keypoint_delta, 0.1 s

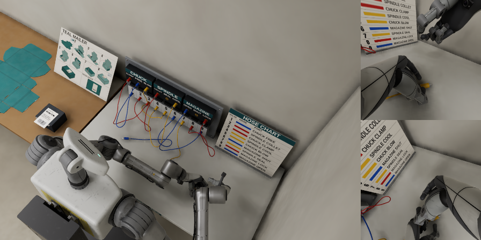R 299 1576 658, -35 63 70, 81 58 -12, 11, tips 16 31 122, 18 71 124, 6 47 80, -11 44 72. L 236 1694 630, 30 77 -56, -88 0 -47, 12, tips 16 -31 122, 18 -71 123, 7 -47 80, -11 -44 71. Base. Camera 1715, 7 84 54, 100 -8 0

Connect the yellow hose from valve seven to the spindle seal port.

R500500500496497501503502500t500500500i500500500m500500500r500500500 L505516490500500501499500501t500500500i499500500m500500500r500500500 B500500500
